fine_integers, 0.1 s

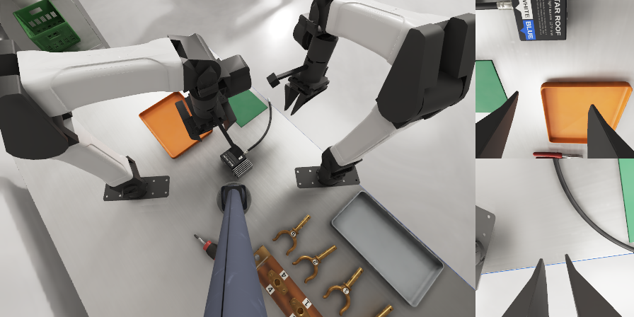R 238 -181 117, -26 9 -96, 81 56 -17, 23. L 172 47 118, 24 10 -96, -38 93 0, 75. Camera -104 -4 619, 36 -2 -93, -7 -100 0
23836,-18135,11708,-13572,-25273,693,2308,17228,4663,11814,-5535,28249,770,7500

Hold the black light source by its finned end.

21723,-15090,10282,-14325,-22698,1421,2308,14073,1041,10060,-6538,28436,1119,7500
